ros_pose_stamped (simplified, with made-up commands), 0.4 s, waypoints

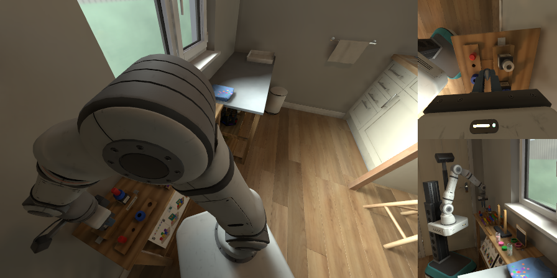R 210 419 109, 0 0 -100, 62 79 0, 12. Base. Camera 0 127 643, 65 -20 -73, -29 -96 0
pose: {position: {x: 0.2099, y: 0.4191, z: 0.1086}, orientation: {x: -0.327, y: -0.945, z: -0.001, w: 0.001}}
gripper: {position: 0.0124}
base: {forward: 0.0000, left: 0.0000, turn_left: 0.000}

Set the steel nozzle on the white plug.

pose: {position: {x: 0.2327, y: 0.4628, z: 0.1350}, orientation: {x: -0.327, y: -0.945, z: -0.003, w: 0.000}}
gripper: {position: 0.0000}
base: {forward: -0.0002, left: 0.0000, turn_left: 0.000}
